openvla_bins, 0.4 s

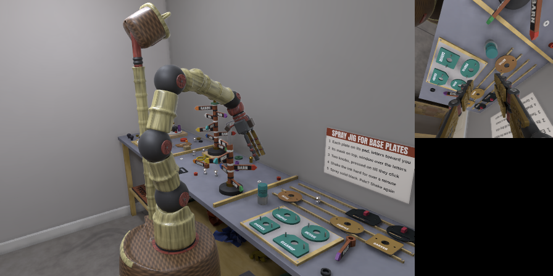R 232 74 1451, 44 89 9, 40 -28 87, 47. Base. Camera 761, -5 -96 -28

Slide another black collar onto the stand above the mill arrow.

145 166 63 128 109 126 92 128 128 128
